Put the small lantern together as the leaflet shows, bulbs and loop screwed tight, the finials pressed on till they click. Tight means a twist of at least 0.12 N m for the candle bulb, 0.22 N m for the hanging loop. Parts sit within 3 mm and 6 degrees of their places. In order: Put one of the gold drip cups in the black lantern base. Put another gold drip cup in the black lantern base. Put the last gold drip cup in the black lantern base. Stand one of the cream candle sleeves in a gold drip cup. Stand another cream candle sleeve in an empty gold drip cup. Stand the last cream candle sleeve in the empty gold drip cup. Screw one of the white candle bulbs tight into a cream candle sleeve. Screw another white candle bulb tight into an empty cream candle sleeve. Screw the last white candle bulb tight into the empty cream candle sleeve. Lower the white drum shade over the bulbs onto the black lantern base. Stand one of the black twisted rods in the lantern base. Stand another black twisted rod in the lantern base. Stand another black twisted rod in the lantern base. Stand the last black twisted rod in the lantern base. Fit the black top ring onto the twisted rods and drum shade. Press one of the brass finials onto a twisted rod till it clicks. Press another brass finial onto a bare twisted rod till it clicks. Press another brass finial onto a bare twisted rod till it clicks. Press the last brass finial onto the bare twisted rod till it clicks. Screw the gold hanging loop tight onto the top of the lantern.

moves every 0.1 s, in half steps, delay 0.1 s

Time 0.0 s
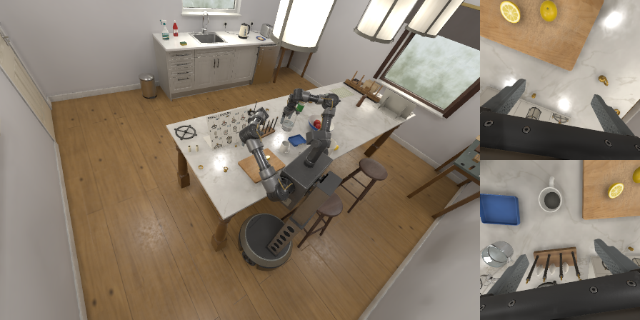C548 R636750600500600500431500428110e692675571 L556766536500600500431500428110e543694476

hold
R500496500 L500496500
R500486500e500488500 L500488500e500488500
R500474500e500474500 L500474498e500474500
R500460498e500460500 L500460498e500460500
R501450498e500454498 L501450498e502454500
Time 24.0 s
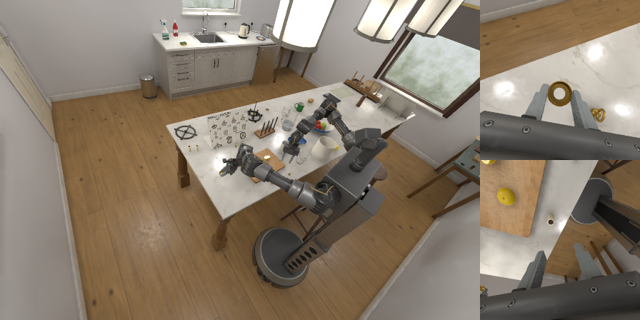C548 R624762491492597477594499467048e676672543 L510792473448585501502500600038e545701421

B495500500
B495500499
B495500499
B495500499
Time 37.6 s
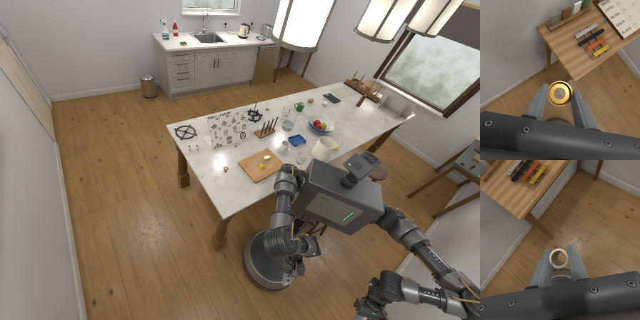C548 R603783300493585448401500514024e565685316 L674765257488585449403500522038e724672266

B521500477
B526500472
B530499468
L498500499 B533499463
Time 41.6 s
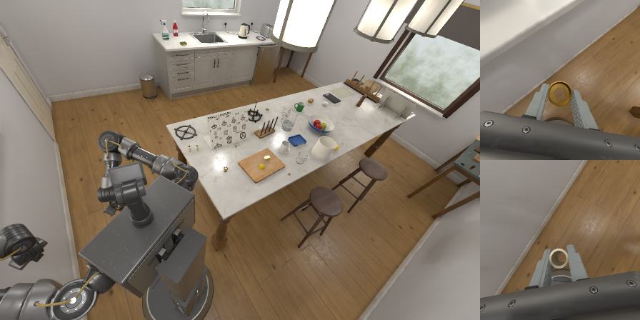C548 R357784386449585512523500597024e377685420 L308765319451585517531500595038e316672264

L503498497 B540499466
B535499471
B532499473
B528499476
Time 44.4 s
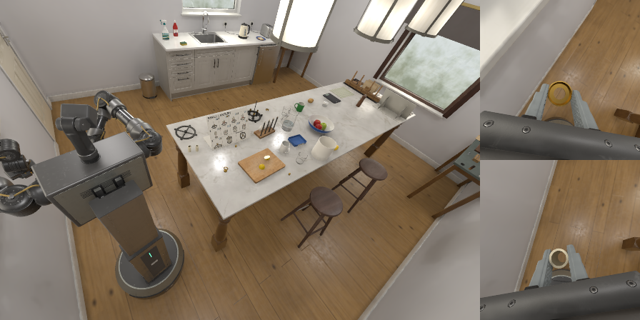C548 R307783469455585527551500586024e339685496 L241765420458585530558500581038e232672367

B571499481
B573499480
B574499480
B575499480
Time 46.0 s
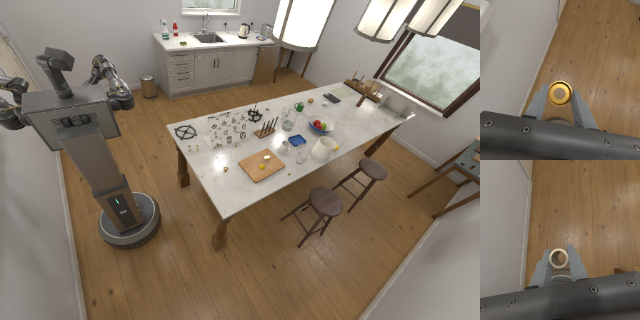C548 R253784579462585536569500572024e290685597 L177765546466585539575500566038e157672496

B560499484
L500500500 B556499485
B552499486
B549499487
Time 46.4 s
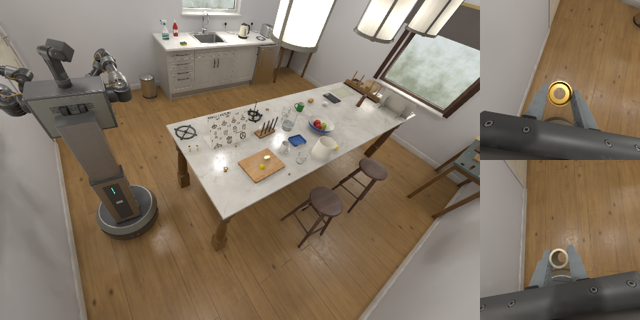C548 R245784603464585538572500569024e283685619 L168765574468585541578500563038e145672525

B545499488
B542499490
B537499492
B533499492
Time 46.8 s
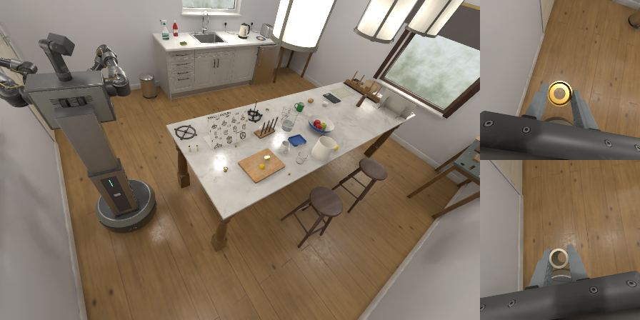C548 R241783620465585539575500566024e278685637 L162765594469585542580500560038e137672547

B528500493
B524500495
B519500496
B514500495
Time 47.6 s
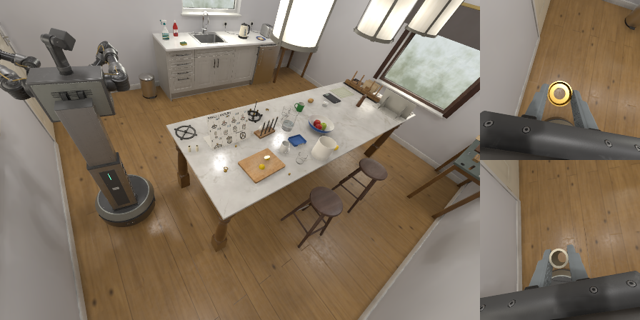C548 R237784635466585540577500564024e274685652 L157765610470585543582500558038e130672566

B508500490
B513500486
B518499483
B522499480
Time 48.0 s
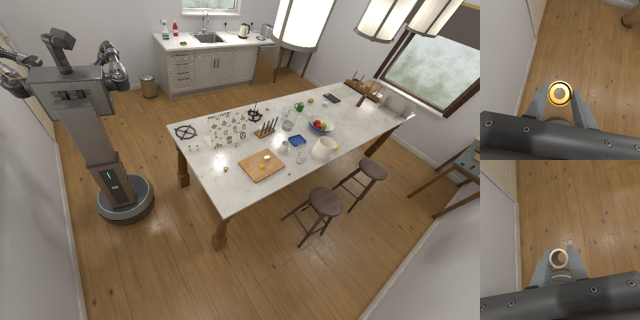C548 R239783639467585541579500562024e276685655 L159765617471585544583500555038e130672573

B526499478
L502500501 B531499474
B534499470
B538499465
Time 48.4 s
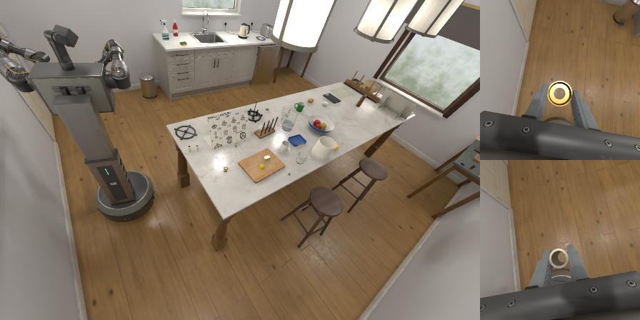C548 R243783652471585544583500556024e281685664 L161765637475585546587500549038e129672593

B542498461
R503502503 L501500504 B546498457
B549498454
B552498451
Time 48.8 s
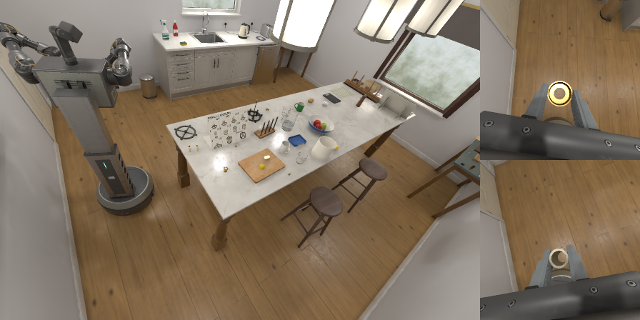C548 R251783671476585547589500545024e290685678 L168765666480585548593500538038e131672625

B555497447
L502500501 B558497445
B561497443
B563496440
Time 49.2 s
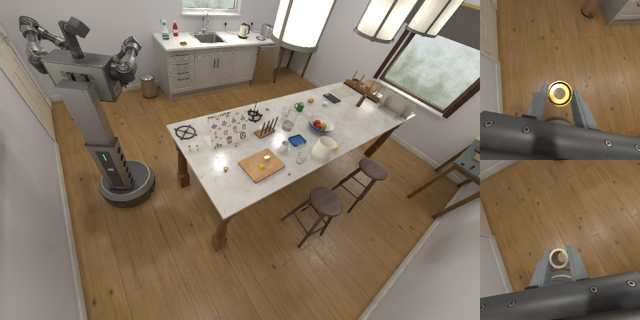C548 R265783695484585550595500531024e305685695 L183765703488585551597500523038e140672667

B565496437
B568496437
B570496435
B572495431
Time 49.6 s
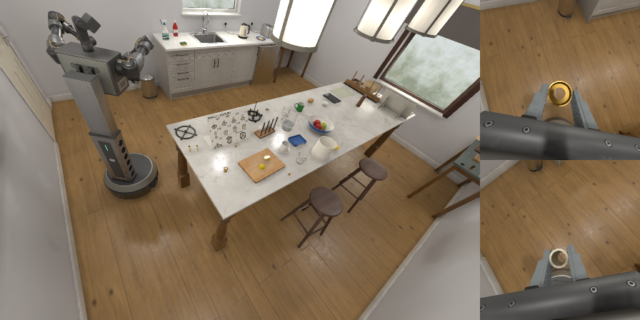C548 R287783720493585552599500513024e325685712 L207765743498585552600500504038e158672715

B573495430
B574495430
B574495430
L504498499 B575494429
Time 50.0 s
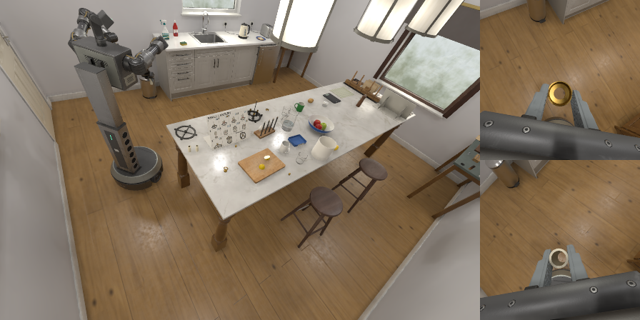C548 R316784742504585552600500492024e351685727 L243765781509585551599500483038e188672764

B575494429
B575494430
B575495432
B575495432
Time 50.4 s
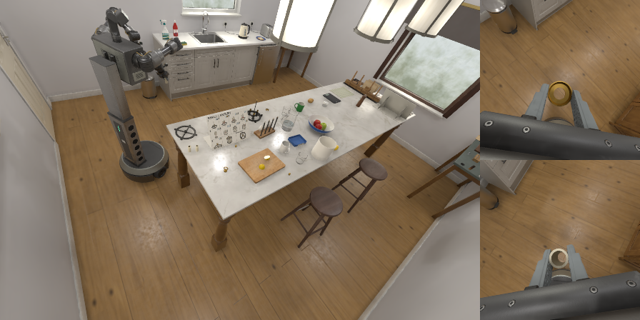C548 R350784758516585550595500470024e382685735 L288765812520585548593500462038e231672807

B575495431
B573495432
B572495434
B572495434
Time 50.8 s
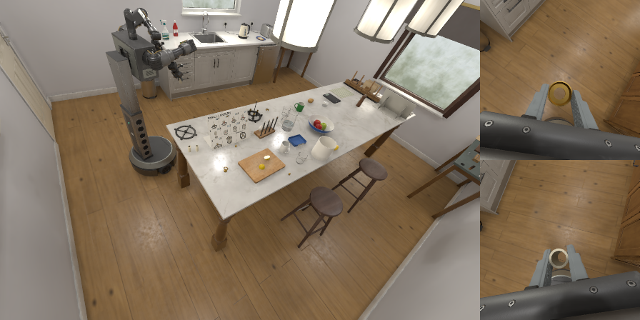C548 R386784767526585546587500451024e412685738 L336765833529585543583500444038e279672839

B569496437
B568496439
B567496439
B565496441
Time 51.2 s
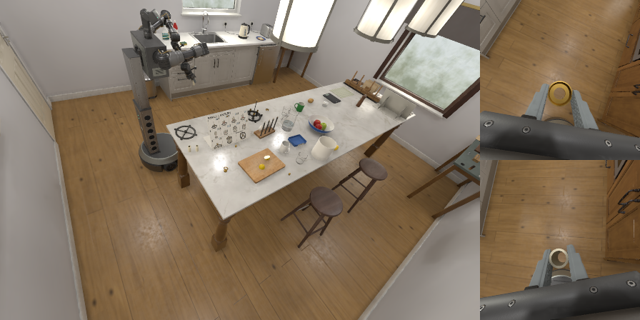C548 R421783767534585540576500435024e441685734 L385765842537585536570500429038e331672859

B560497445
B558497447
B556497449
B553497452
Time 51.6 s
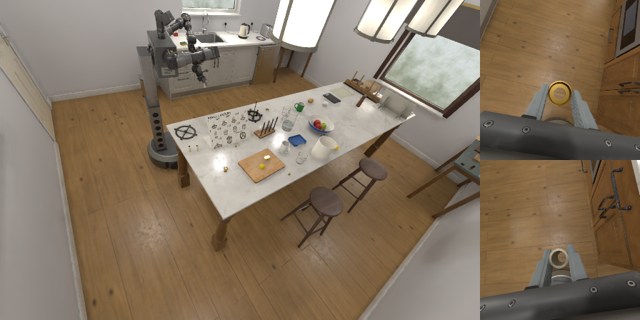C548 R451784762540585533564500423024e465685726 L428765842543585529557500418038e379672869

L498498499 B549498456
B545498460
L496498499 B543498463
B540499465
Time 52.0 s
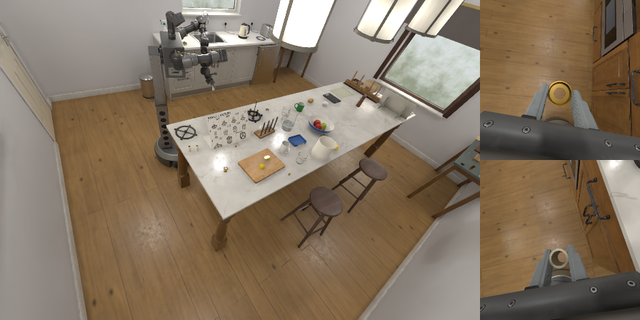C548 R474784755545585527552500415024e484685716 L462765837546585523545500411038e418672870

B535499470
B530499473
B526499477
B523500482
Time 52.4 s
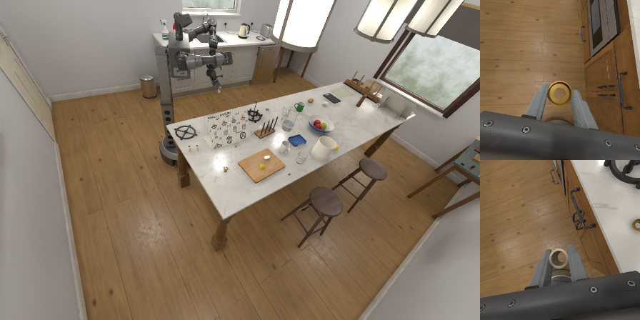C548 R490784747547585523544500410024e496685708 L486765830548585519536500407038e447672868

R496498501 L494498501 B519500485
B515500487
B510500489
B506500493
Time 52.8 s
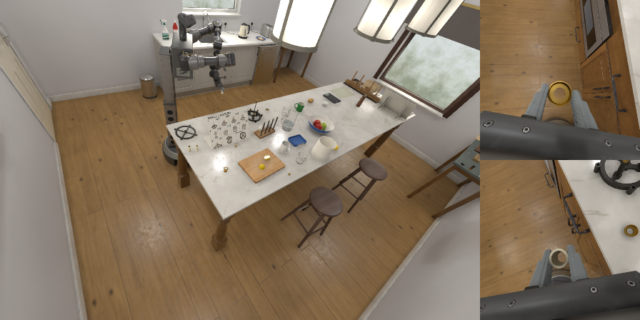C548 R497784744548585521540500408024e503685703 L496765827549585517532500405038e461672866

B502500495
B501500491
R496498501 B501500482
B502500472
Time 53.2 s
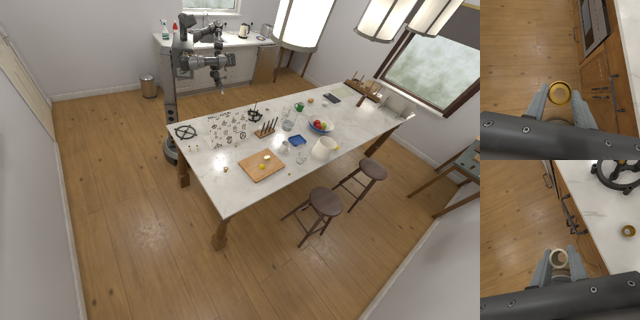C548 R498783743549585520538500408024e504685702 L498765825550585516531500405038e464672865

R503502497 B503500463
L505500495 B504500455
R501500496 B505500447
R499498496 B506500441
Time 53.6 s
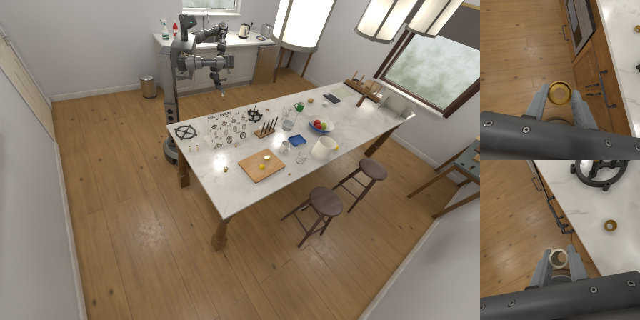C548 R499784730550585514528500404024e500685690 L509765812551585510519500402038e478672856

B506499435
L500500498 B507499429
R500500498 B507499424
L501500496500502500500 B508499420
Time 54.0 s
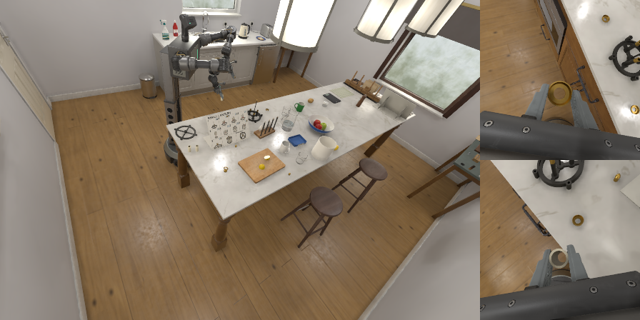C548 R497783707552585504508500400024e492685669 L524765786552585500500500400038e501672837

B508499419
B508499417
B507499417
B507499418
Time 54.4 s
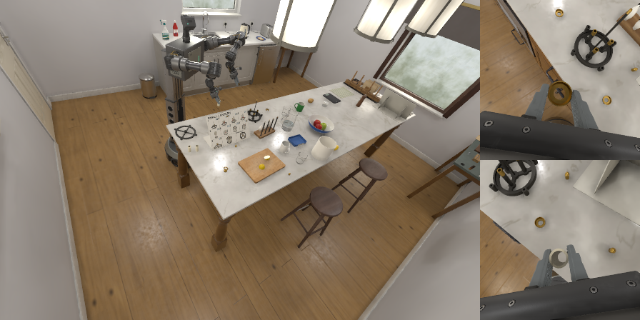C548 R490784681552585492484500401024e475685646 L535765751550585487475500403038e524672807

B508499420
B508499424
B507499428
B506499433
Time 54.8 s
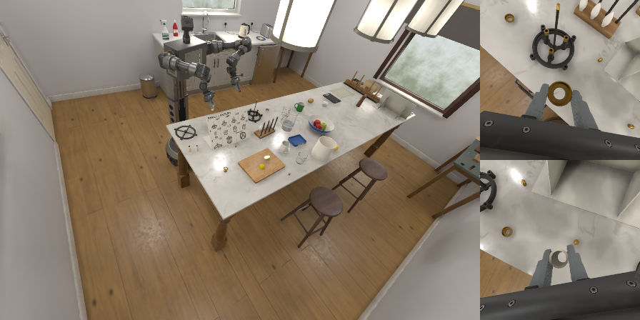C548 R477783659548585480462500408024e454685628 L536765716546585476453500412038e539672772

L499498502 B505499439
B504499447
L499498504 B504499454
R500500502 B503499464
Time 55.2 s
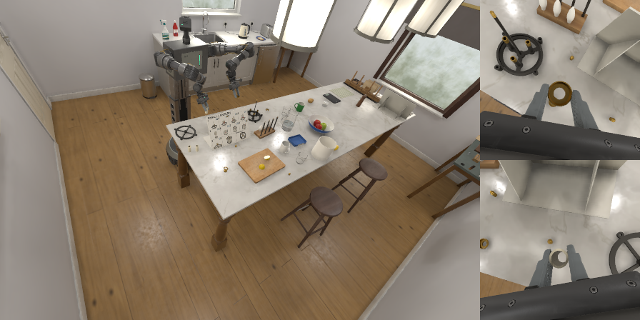C548 R464783645544585472446500416024e435685618 L532765691541585468439500421038e545672744

B502499472
R503500503 L503500503 B501499482
L501500506500498500500
R501498504
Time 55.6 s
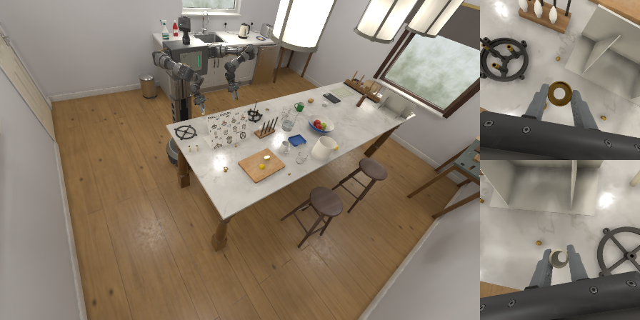C548 R458784640542585469440500420024e426685614 L529765681539585465433500425038e546672731

hold
hold
hold
hold
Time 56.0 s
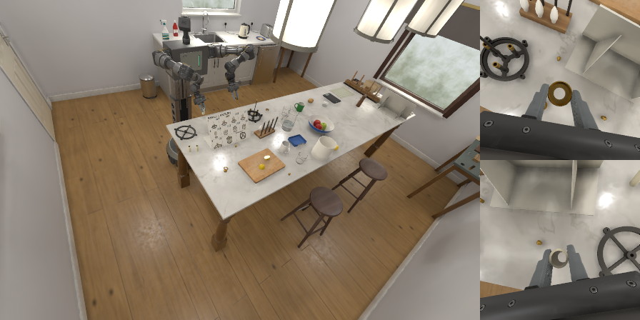C548 R458783640542585469440500420024e426685614 L529765682539585466434500425038e546672731

L517514510500498500500 B500500500
L536528526500496500500
L558546543500494500500
L573554550500492500500
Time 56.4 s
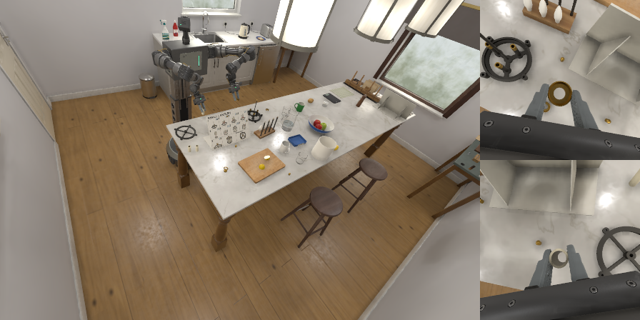C548 R458784640542585469440500420024e425685614 L534769685540585467435500424038e548675735

L580560554500492500500
L580560554498492500500
L577560552498492499500
L577560552500492498500e503564607
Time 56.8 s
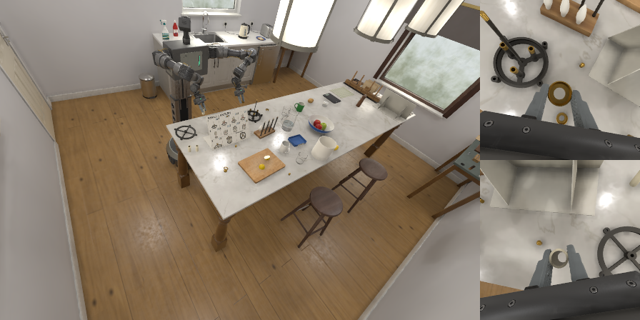C548 R458784640542585469441500420024e426685614 L549781695541586469440500420038e554688755

L577560552500492500500
L578560554500492500500
L575558551498492500500
L570554546498492499500
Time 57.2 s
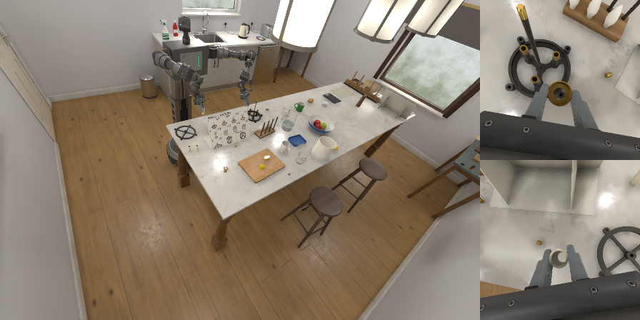C548 R458783640542585469440500420024e425685614 L565793705543586472444501417038e554699774

L556542535498494499500
L539530525500496500500
L519514512500498500500
L505504503
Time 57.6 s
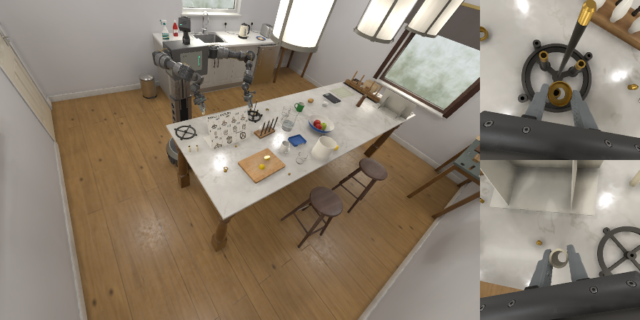C548 R458783640542585469440500420024e425685614 L576801712544585473448500415038e553704782

hold
hold
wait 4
L498502499
L498506499
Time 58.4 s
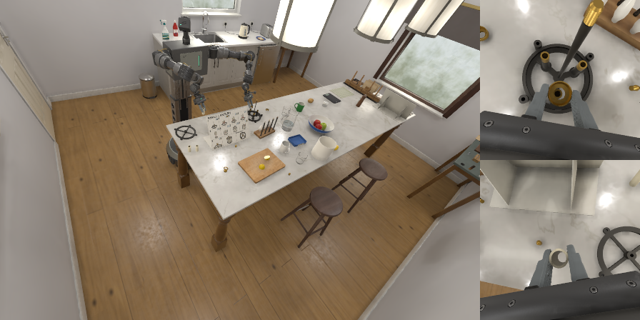C548 R458784640542585469440500420024e426685614 L576801712545585473448500415038e553704783

L500508500
L500510502e501500496
L500510502e501500496
L500510500e501502496
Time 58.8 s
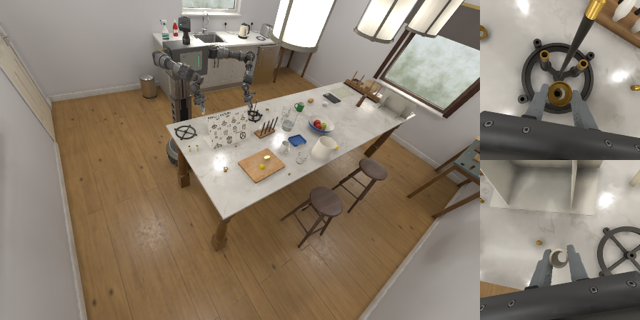C548 R458783640542585469440500420024e425685614 L576803712545585473448500415038e553704782

L500510500e501504498
L500510500e501502496
L500510500e501504496
L498510500
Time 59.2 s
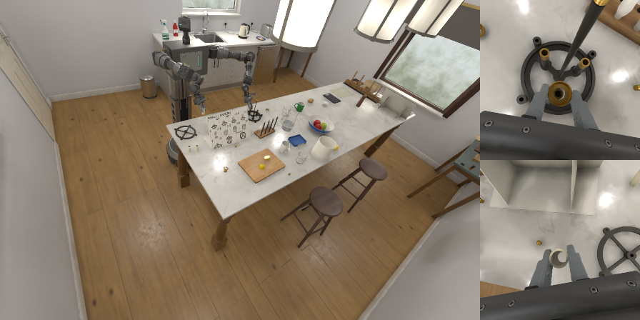C548 R458784640542585469440500420024e426685614 L576805712545585473448500415038e553705781

L498510500
L500510500
L500510500
L500500500
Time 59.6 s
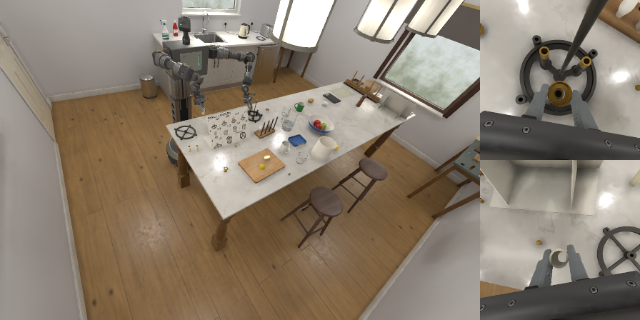C548 R458783640542585469441500420024e426685614 L576806712545585473448500415038e553706780

hold
hold
hold
hold
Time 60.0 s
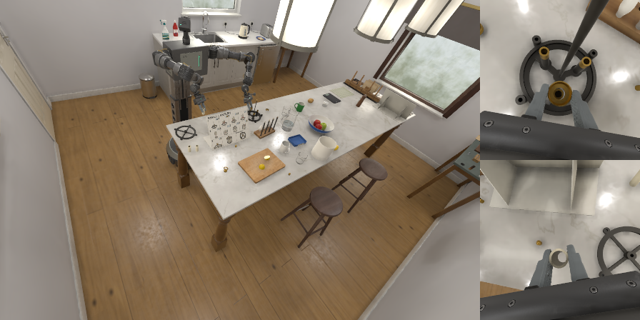C548 R458784640542585469440500420024e425685614 L576806712545585473448500415038e553706781

hold
L500498500
L500496502
L499498502499500502500
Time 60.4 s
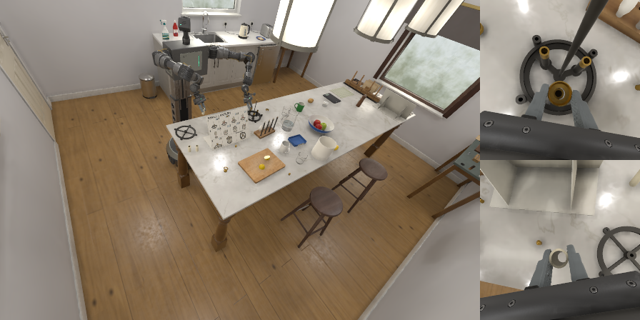C548 R458783640542585469440500420024e425685614 L576806712545585473448500415038e553706781

L499504502
L498508500
L500510500
L500508500
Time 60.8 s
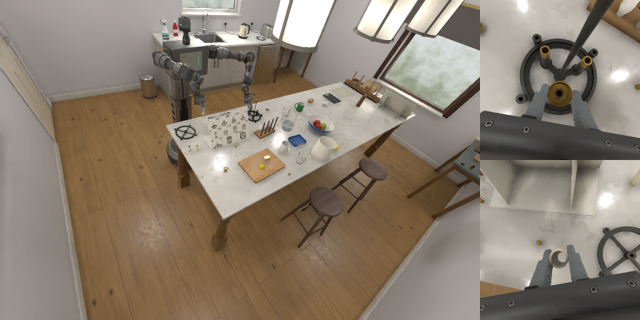C548 R458783640542585469440500420024e425685614 L576807713544586472448499415038e553706781

hold
hold
hold
L498518500
L500538500e497532495
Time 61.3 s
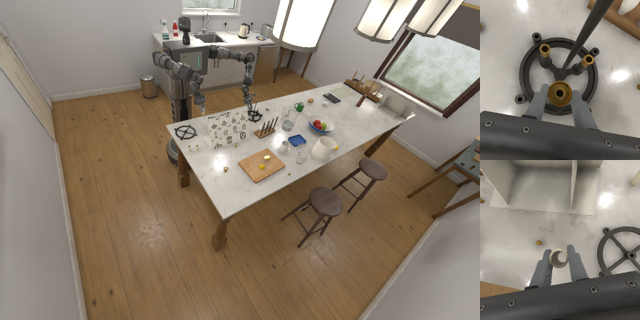C548 R458783640542585469440500420024e425685614 L576808713544586473448499415038e553706781

L500554500
L500554500
L500550498
L498544500
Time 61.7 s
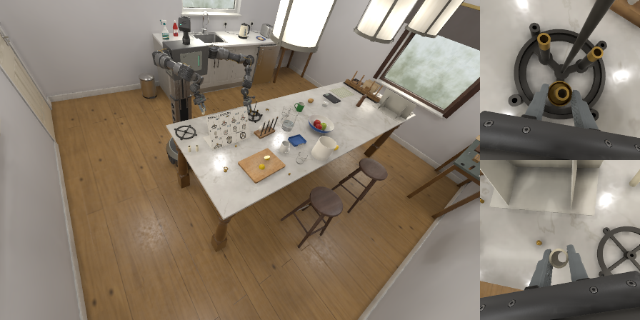C548 R458783640542585469440500420024e425685614 L576817713544586473448499415038e552713779

L498526500
L498510500500500498512
hold
hold
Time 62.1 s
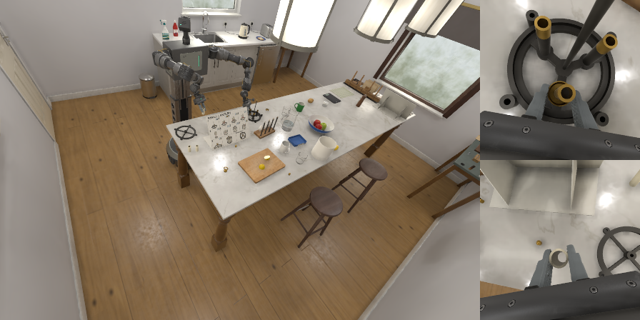C548 R458783640542585469440500420024e425685614 L576823713544585472448499415040e552716777

hold
hold
hold
L500470500
L500438500
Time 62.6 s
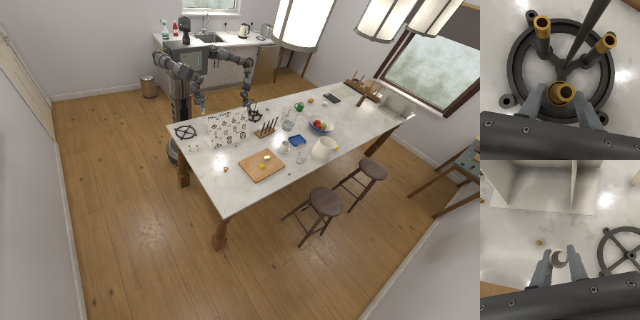C548 R458784640542585469440500420024e425685614 L575822713544585472448500415050e552716777

L502404501502500500500
L501390504502498500510e502440532
L508382506
L517382508500494502500
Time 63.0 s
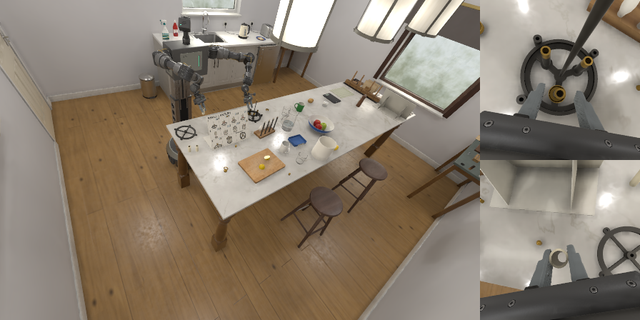C548 R458784640542585469440500420024e425685614 L576804713545585473448500414056e552708783

L524380512500492502500
L527382516502492500500
L537392524502490500500
L549408531502486500500
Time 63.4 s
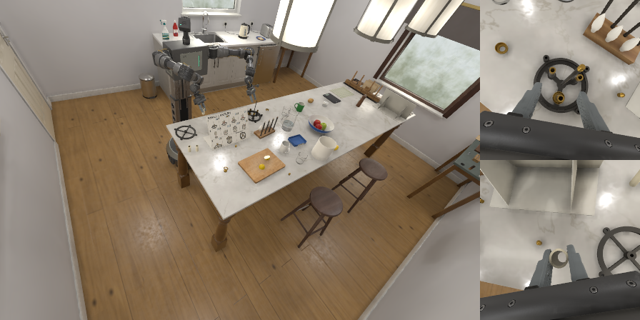C548 R458784640542585469440500420024e425685614 L580781716546585475452500412060e551698790

L566462541500480502500
L578516548500476500500e498502509
L586558554500474500500e500512500
L588570554500476500500
